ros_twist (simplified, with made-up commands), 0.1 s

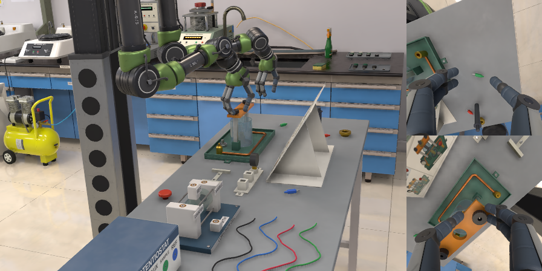R 341 97 166, 0 0 -100, -83 -56 0, 38, tips 0 -27 145, 12 27 147, -12 29 147. L 428 431 149, 0 0 -100, 57 82 0, 56, tips 0 37 145, 12 -36 147, -12 -37 146. Base. Camera 541 -1614 651, -18 93 -32, 98 17 -5

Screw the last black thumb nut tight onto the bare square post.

right_twist: {linear: {x: -0.072, y: 0.021, z: -0.004}, angular: {x: 0.00, y: 0.00, z: 0.00}}
right_gripper: {position: 0.038}
right_thumb: {thumb_x: 0.000, thumb_y: 0.000, thumb_z: 0.000}
right_index: {index_x: 0.000, index_y: 0.000, index_z: 0.000}
right_middle: {middle_x: 0.000, middle_y: 0.000, middle_z: 0.000}
left_twist: {linear: {x: 0.000, y: 0.000, z: 0.000}, angular: {x: 0.00, y: 0.00, z: 0.00}}
left_gripper: {position: 0.057}
left_thumb: {thumb_x: 0.000, thumb_y: 0.000, thumb_z: 0.000}
left_index: {index_x: 0.000, index_y: 0.000, index_z: 0.000}
left_middle: {middle_x: 0.000, middle_y: 0.000, middle_z: 0.000}
cmd_vel: {linear: {x: 0.000, y: 0.000}, angular: {z: 0.00}}
